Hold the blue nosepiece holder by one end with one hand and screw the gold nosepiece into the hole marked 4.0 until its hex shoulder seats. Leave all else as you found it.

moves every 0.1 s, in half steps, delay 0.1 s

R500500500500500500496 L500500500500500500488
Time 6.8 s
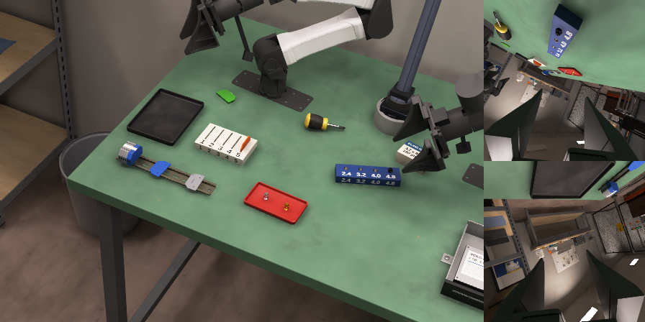C543 R481764627412540476521487403075 L595775553415552496522528407075

R505502493502494499500 L490500498497504497500
R512506487506486495494 L475498495494512492487
R516506484508486494500 L450502487488524486500
R509502489506490498500 L424510481483536480500
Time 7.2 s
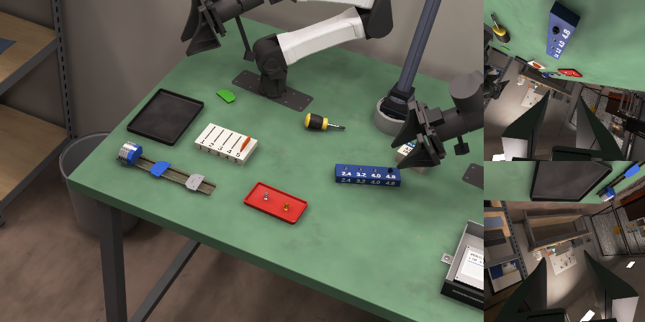C543 R483765625415543471527490404067 L589776552419558502514522403050

L429514484485532482500
R502498499 L458510488491518489500
hold
hold
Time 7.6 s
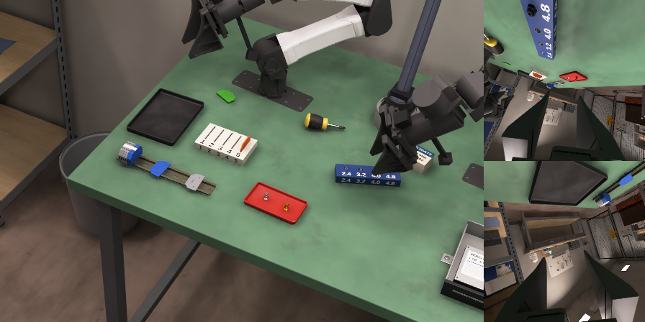C543 R483765625415543470528491405067 L582778550423564507504516401050

R500498497500500500497 L494498502500502500494
R500500484500498500500 L483502499497510497500
R500504466502492499497 L468506496495520494492
R508504435503480500500 L441510489490532488500
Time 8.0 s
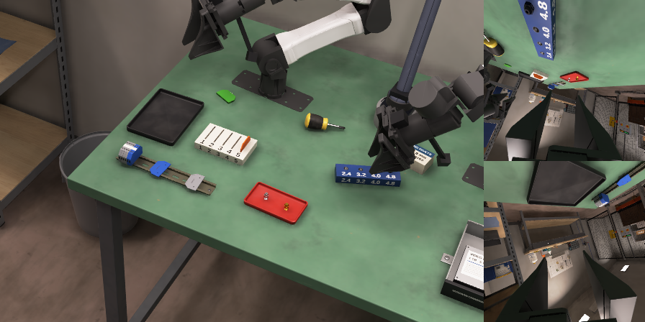C543 R483765622416544468531491405062 L579778549425566510499514401037

R519506414506468500500 L419514482486542483494
R533508406508454504500 L401520473486552483500
R543510414511444504496 L395528471489556483494
R547510426511438504500 L395538471493554485500
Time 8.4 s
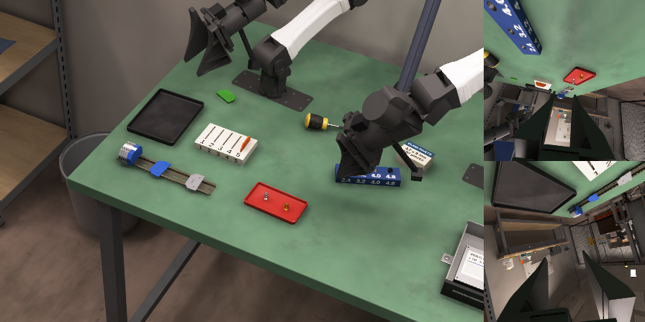C543 R489766604428545447558496418058 L560781544438574525468506405025

R548512436511436504500 L405544468495546488500
R550510445510434505500 L427550473498534491500
R554510449510434505500 L449552483500518494500
R553510455511434504500 L468544493500508497500
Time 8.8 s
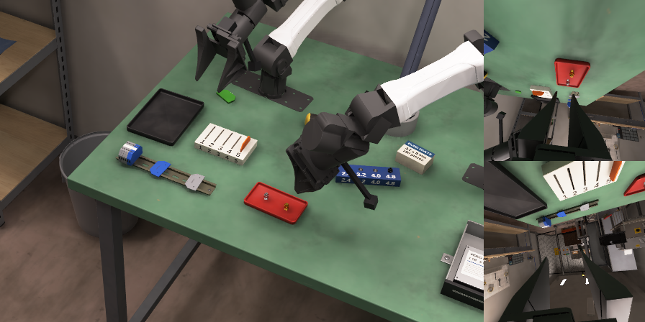C543 R500769592460548422590503456058 L544790540450578537447506416025

R555510459511434504500 L475532492
R556508463510434505500 L484518493
R558510467508434506500
R559512468508436504500 L494502500
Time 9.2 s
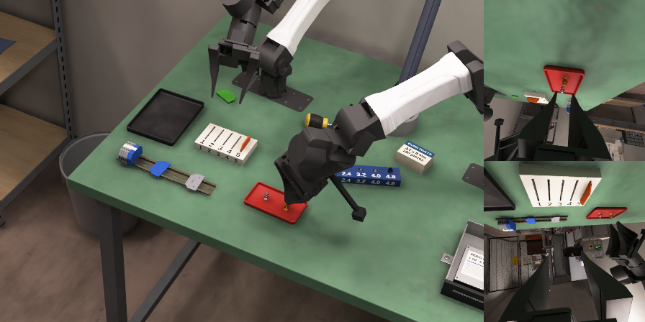C543 R510771586490553416599508494058 L542793539451579537446506416025

R561512470508434504500
R562512471510434505500 L496500498500500503500
R562512474511434504500
R565514474511434504500
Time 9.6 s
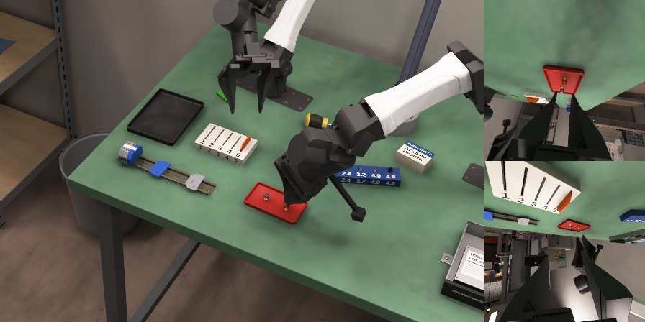C543 R522773580525559423592509537058 L541793539450578537446505416025

R564514477510434502500
R567514480508436504500
R567516480511436504500
R570518483511434504500
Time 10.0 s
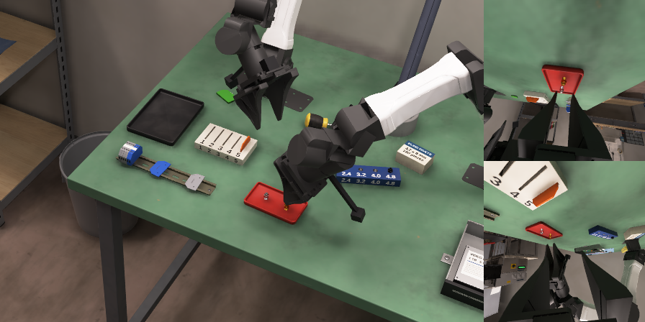C543 R534777576553564445567508574058 L541793539450578537446505416025

R571522482511434504500
R577526482510434505500
R583532480510434505500
R588540478508442504500
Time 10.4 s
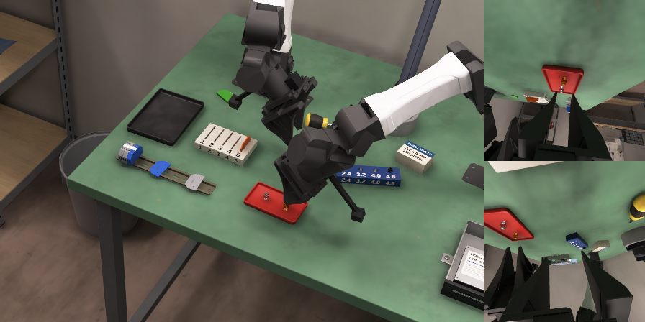C543 R551783572570569482523503597058 L541793539450578537446505416025

R591548478508452504500
R582550483505468503500
R562544490505484503500
R543532492
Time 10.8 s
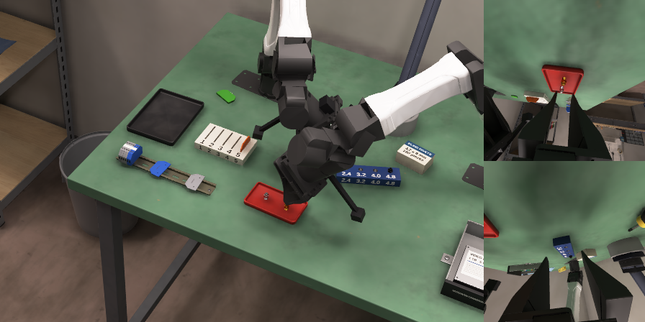C543 R565790569571571497504500600058 L541793539450578537446505416025

R532524494
R517516499
hold
R501506502
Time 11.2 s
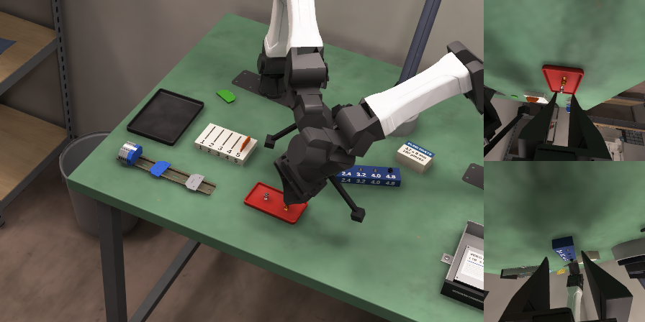C543 R569793568571571498504499600058 L541793539450578537446505416025

hold
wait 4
R508512501502498496497 L498520507499500498497
R515518503501496492500 L497536515497502497496
R515524503 L496542514
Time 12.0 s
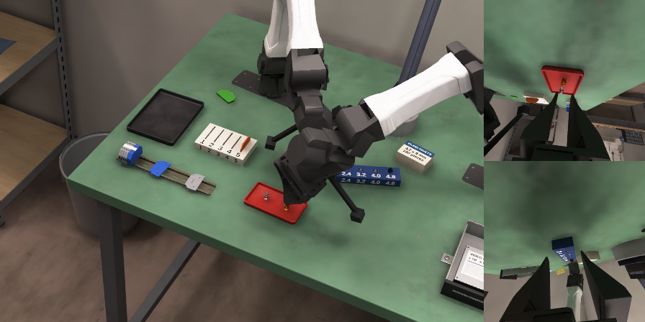C543 R570794568572569499503499600055 L541796540450579536446505416021

R511522504500498497497 L496536511499500496500
R508518501 L497530505
R504514502 L498522504
R502506499 L498508501500500500500
